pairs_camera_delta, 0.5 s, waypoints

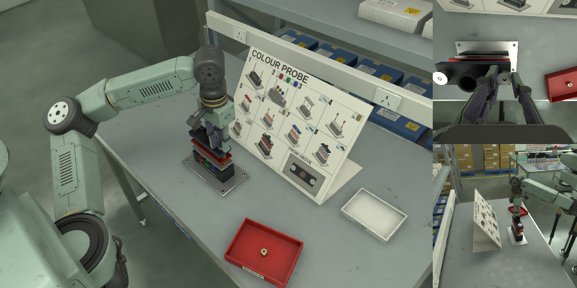R 14 -3 922, 12 69 72, 66 49 -58, 23. Base. Camera 820, -11 -69 -72

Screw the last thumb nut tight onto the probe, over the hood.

rotation rx=+3.0 ry=+17.4 rz=+18.3 grip=-5 | base forward=+0 left=+0 turn_left=+0.0
